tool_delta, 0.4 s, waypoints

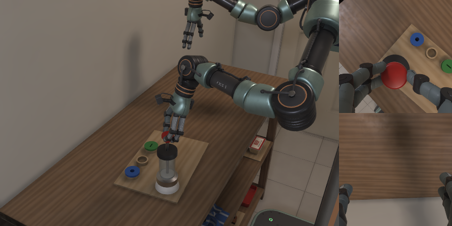R 108 620 1559, 0 100 0, -47 0 -88, 126, tips 0 -75 146, 12 74 147, -12 74 147. L -4 700 968, -32 94 -10, -27 1 96, 28, tips 0 23 144, 12 -21 146, -12 -23 145. Base. Camera 928, 0 54 84, 100 0 0

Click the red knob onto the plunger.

R498502501500500500500 L496498508500497499485t500470486i500525490m500526491 B500500500
